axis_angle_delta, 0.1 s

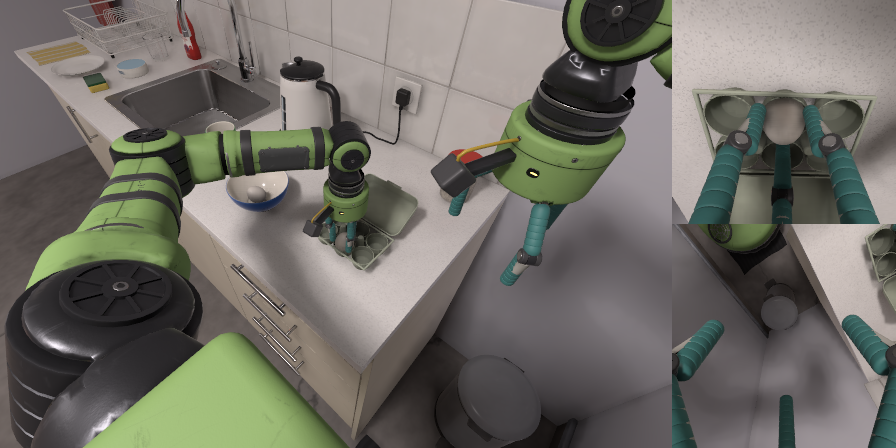R 406 76 296, 0 0 -100, 0 100 0, 102. L 446 339 47, 0 0 -100, -51 86 0, 38. Camera 108 53 579, 49 45 -74, 68 -74 0

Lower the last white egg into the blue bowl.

left position: 0.0 0.0 0.9; gripper: 3.5
